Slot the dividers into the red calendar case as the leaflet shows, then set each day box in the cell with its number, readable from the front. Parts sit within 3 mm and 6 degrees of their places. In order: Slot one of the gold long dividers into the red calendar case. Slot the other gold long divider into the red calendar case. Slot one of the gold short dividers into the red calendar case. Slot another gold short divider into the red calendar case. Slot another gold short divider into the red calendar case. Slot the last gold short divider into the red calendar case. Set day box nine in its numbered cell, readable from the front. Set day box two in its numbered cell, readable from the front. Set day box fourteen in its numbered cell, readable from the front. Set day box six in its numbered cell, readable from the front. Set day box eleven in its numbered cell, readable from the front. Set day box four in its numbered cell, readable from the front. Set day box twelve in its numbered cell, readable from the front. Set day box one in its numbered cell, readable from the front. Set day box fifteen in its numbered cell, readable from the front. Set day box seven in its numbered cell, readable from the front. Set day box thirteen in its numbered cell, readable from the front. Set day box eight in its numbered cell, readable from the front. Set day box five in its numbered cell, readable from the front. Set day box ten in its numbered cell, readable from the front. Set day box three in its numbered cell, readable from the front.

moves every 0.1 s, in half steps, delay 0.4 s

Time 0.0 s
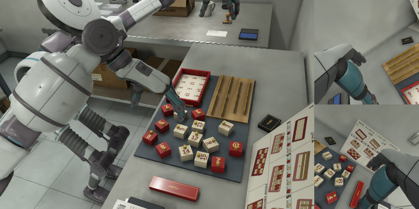C541 R485621386501600500593499463119t521486652i530630654m506630655e380623335 L555615532500600500407500536119t521514652i530370654m506370654e497623633

hold
B499498500
B496493500
B491486500
B486479500
B483474500
B480469501
B479466501
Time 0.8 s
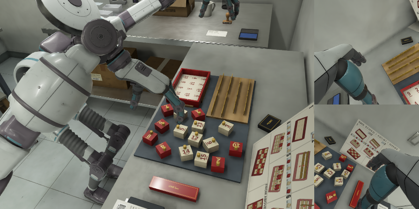C541 R485621385501600500593499463119t521486652i530630654m506630655e379623335 L555616531500600500407500536119t521514652i530370654m506370654e496623632

B478465501
B478466500
B479467500
B481470500
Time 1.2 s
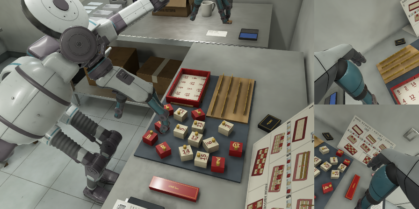C541 R473621377501600500593499463119t521486652i530630654m506630655e369623327 L543615523500600500407500536119t521514652i530370654m506370654e486623625

B484475501
B487481501
B491487500
B496494500
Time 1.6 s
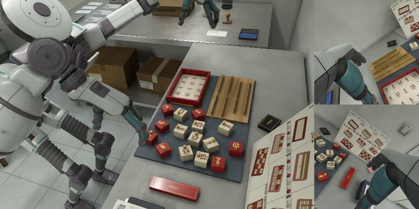C541 R459621367501600500593499463119t521486652i530630654m506630655e356623317 L529615513500600500407500536119t521514652i530370654m506370654e472623615

hold
hold
hold
hold
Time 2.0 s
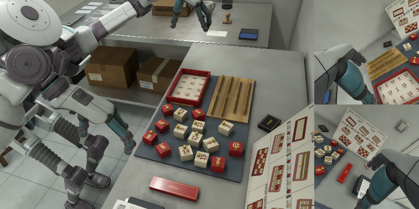C541 R452621362501600500593499463119t521486652i530630654m506630655e347623311 L521615508500600500407500536119t521514652i530370654m506370654e463623609

hold
hold
Li501500500
Li502500500m501500500
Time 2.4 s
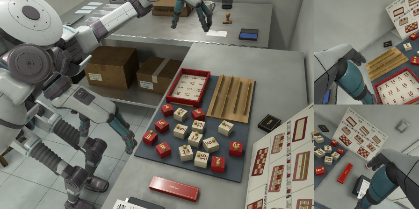C541 R453621362501600500593499463119t521486652i530630654m506630655e347623311 L522616509500600500407500536119t521514652i530370654m506370654e463623609

Li503500500m502500500
Lm503500500
hold
hold
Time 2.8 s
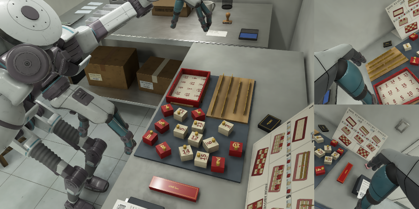C541 R452621362501600500593499463119t521486652i530630654m506630655e347623311 L522615508500600500407500536119t521514652i530371654m506370654e463623609

Li501500500
hold
R498500499 L503502499t500498501i500505501m500503500
R496500494 L506504496498502499500t500494501i500509501m500506500
R486500482 L517514488498504499500t500491501i500511500m500509500
R470500461 L539530474t500489501i500510500m500510500
R454500440 L561546456t500489501i500510500m500511500
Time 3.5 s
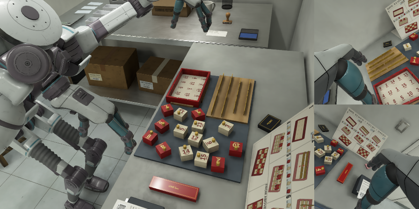C541 R452621362501600500593499463119t521486652i530630654m506630655e347623311 L522615508500600500407500536119t521514652i534371654m509370654e463623609

R439502419 L579560443i500510500m500511500
R435502413 L590568437i500511500m500511500e540514453
R440500422 L593572436t500499498i500510500m500511500e540512448
R454500444501500503500 L595570437t500495499i500510500m500511500
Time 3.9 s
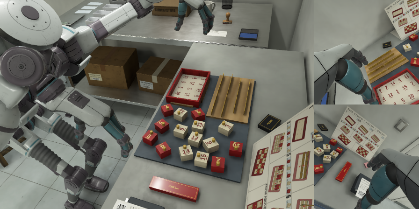C541 R449621358501600500593499463119t521486652i530630654m506630655e343625311 L526619506500600499407501537104t522506653i533384654m509379654e465624607

R474500467 L595572437t500492499i500511500m500511500
R490500484 L596572435t500490500i500511500m500511500
L596574435t500490500i500511500m500511500e539522432
L592574438t500489500i500511500m500510500e534520434
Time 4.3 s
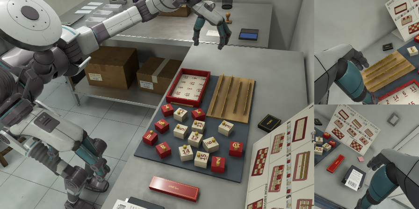C541 R436621342501600500593499463119t521486652i530630654m506630655e324629311 L544632493499600500407500538082t522497654i533397655m509394654e473627597

L583574442t500489500i500511500m500510500e530524437
L569578453t500489500i500511500m500511500e526530446
Re498498499 L546578469t500489500i500505500m500511500e516532468
L525572485t500489500i500504500m500505500e505530489
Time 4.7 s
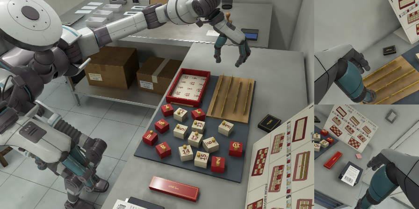C541 R433621337500600500593500463119t521486652i530630654m506630655e319630311 L563647480499600500407499538057t522487653i533411655m509408655e483632582

L508558497t500489500m500503500e497526505
L501546503t500495500
L500526500498500499500t500492498i499505498m500506498
L501514498t499499500i500500499m500501500
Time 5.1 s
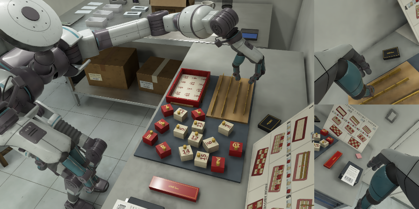C541 R433622337500600500593500463119t521486652i530630654m506630655e319630311 L578665469499600500407499538028t522471653i533423655m509423655e488638570

Lt499496500i500499500
L500500500t500495499i500501500m500502499
Lt500500501i500498501m500499500
Lt500500501
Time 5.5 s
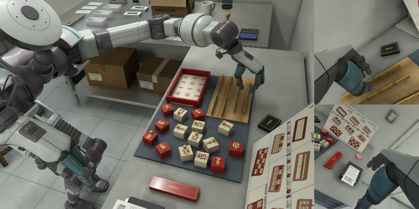C541 R432621337500600500593500463119t521486652i530630654m506630655e319630311 L579673469500600499407500537017t522463653i533426654m509425654e488642571

Lt500501501i501498501
hold
hold
L503508504
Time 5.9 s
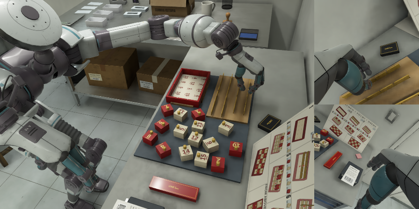C541 R432621337500600500593500463119t521486652i530630654m506630655e319630311 L579674469500600499407500538011t522458653i533427654m509427654e488642571

L504520506
L504530506
L503534504
L502530501
L500520500
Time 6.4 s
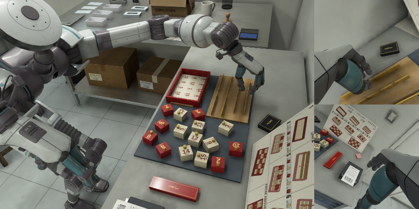C541 R433621337500600500593500463119t521486652i530630654m506630655e319630311 L579674469500600499407501538014t521460654i534425655m509425654e488642571

L500508500
hold
hold
Lt500495500i500505500m500503501
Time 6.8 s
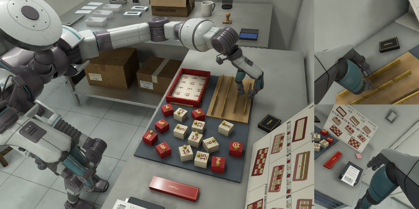C541 R433621337500600500593500463119t521486652i530630654m506630655e319630311 L580681470500600499407500538014t521460654i534425655m509425654e488645572

Lt500494500i500507500m500504501
Lt500494500i499507500m500505500
Lt500494499i499507499m500506499
Lt500495499i500502499m500506499
Lt500497500i500503499m500502500
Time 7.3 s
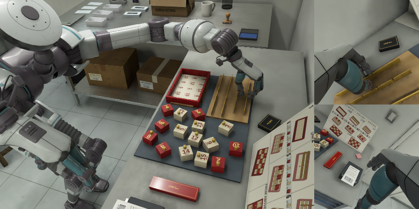C541 R433621337500600500593500463119t521486652i530630654m506630655e319630311 L580682470500600499407500538010t521457654i534427655m509426655e487646572

Lt500497499i499504499m500501499
Lt501494498i499506498m500502498
hold
Lt500494498i499507498m500503499
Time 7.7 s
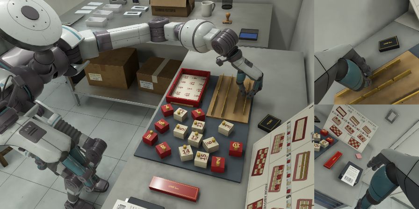C541 R433621337500600500593500463119t521486652i530630654m506630655e319630311 L580682470500600499407500538000t522452653i534432655m509432655e487646572

hold
L498496499
L498490499
L498474499
L497452501e504474495
L489440504e502466501
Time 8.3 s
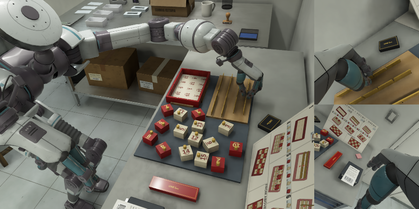C541 R433621337500600500593500463119t521486652i530630654m506630655e319630311 L580681470500600499407501537000t522451653i535432655m509432654e487646572

L478442509
L456456519501500498500t501493498i499504499
L432480531
L409492541499498497500
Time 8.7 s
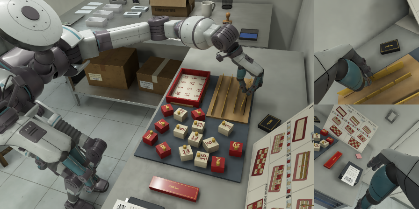C541 R433622337500600500593500463119t521486652i530630654m506630655e319630311 L580675470500600499407501537000t521452653i534434655m509432655e488643572

L398498546499500497500e455500585
L390500549499500497500e450496585
L388500548e447498581
L389506546500500500500e445502578
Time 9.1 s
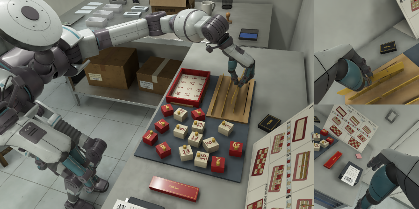C541 R433622337500600500593500463119t521486652i530630654m506630655e319630311 L569667475502600499407502537000t521452653i534434655m509432655e485640579

L392508545499500497500e442502574
L400514543e443498568
L416512535
L442508523
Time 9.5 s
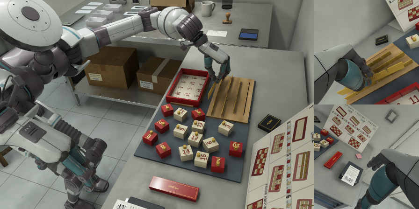C541 R432621337500600500593500463119t521486652i530630654m506630655e319630311 L546667485505600498407506537000t521452653i534434655m509432655e474640597

L469508514
L488504506
hold
hold
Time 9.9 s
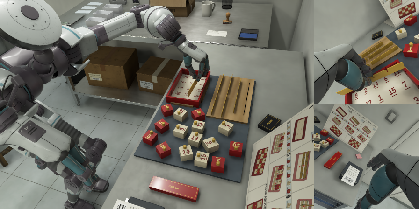C541 R432621337500600500593500463119t521486652i530630654m506630655e319629311 L527669493508600498407508537000t521452653i534434655m509432655e463640611

L500498500
Lt502493498m499504498
hold
hold
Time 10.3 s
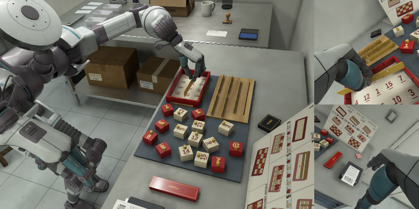C541 R433622337500600500593500463119t521486652i530630654m506630655e319629311 L524670494507600498407507537000t521452653i534434655m509432655e461640613

hold
hold
L502502501500498500500
L504506500498492499500
